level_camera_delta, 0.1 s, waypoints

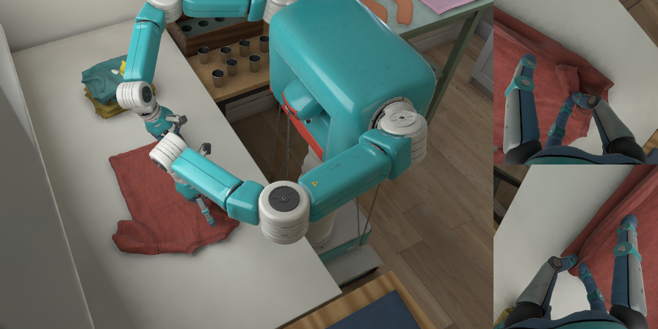R -205 982 864, 33 93 17, -84 37 -40, 0, tips 0 -5 124, 82 0 119, 0 8 124, -83 0 119. L -98 955 632, 29 95 8, 91 -30 28, 0, tips 0 1 123, 76 0 122, 0 -8 125, -75 0 122. Base. Camera 1799, 1 79 61, 100 -1 0

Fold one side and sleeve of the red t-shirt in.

R497502499501500498500t500525480i502500498m500463468r498500498 L496507497499499502500t500477481i500500500m500538467r498500500 B500500500
